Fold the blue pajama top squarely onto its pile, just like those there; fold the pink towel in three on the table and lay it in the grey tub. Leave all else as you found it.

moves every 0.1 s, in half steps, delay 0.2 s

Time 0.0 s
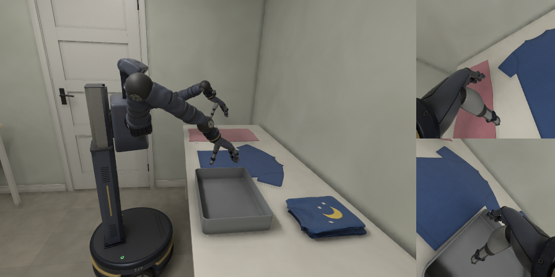C520 R523614490500600500592500540096t515488623i521606624m504606625r487607622l472604602e443525443 L523590611500600500408500460096t515512623i521394624m504394625r487393622l472396602e445571653

hold
R505498496500504500500
R512494489500512500500e502496504
R520490485500518500500e504500501
R523490482500520500500e505498503
R525490478500522500500e508490513
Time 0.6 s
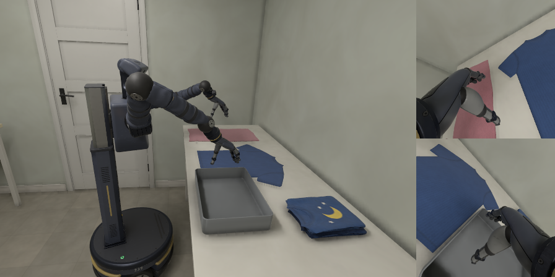C520 R526613488500600500594500533096t515488623i521606624m504606625r487607622l472604602e444524443 L523590611500600500408500460096t515512623i521394624m504394625r487393622l472396602e445571653

R525488478500524500500e508492513
R528484478500524500500e509502501
R529486476500526500500e512504501
R531486473498528499500e515494510
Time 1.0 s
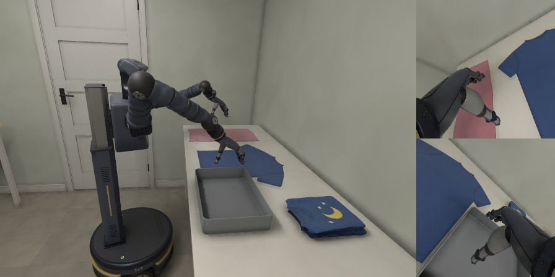C520 R531611483500600500599500516096t515488623i521606624m504606625r487607622l472604602e446524445 L523590611500600500408500460096t515512623i521394624m504394625r487393622l472396602e445571653

R533486474498528499500e515496510
R533486474500528500500e516508501
R533484474500530500500e517508500
R534484472500530500500
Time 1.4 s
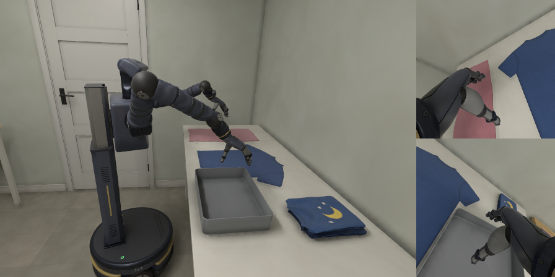C520 R538608478500600500600500495096t515488623i521606624m504606625r487607622l472604602e449524446 L523590611500600500408500460096t515512623i521394624m504394625r487393622l472396602e445571653

R535484471498530499500
R534486472498532499500
R536484474500532500500
R535484471500532500500e524510507
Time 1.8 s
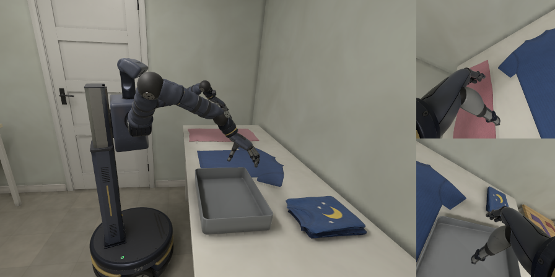C520 R545604472500600500596500473096t515488623i521606624m504606625r487607622l472604602e454523449 L523590611500600500408500460096t515512623i521394624m504394625r487393622l472396602e445571653

R535484471500532500500e527514504
R533486470500530500500
R534484472498530499500
R533484474498530499500
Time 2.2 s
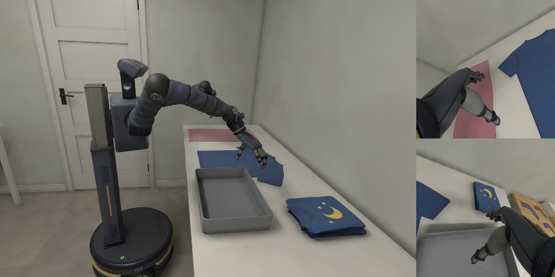C520 R553601465499600501587501451096t515488623i521606624m504606625r487607622l472604602e460525451 L523590611500600500408500460096t515512623i521394624m504394625r487393622l472396602e445571653

R533484474500528500500
R533486474500528500500e531516512
R531486473500528500500e532518510
R530488475500526500500
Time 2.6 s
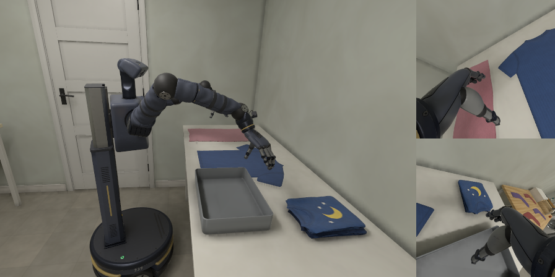C520 R560598460500600500575500433096t515488623i521606624m504606625r487607622l472604602e466526456 L523590611500600500408500460096t515512623i521394624m504394625r487393622l472396602e445571653

R528486478498524499500
R525488481498524499500
R524488480498522499500
R524490480500520500500
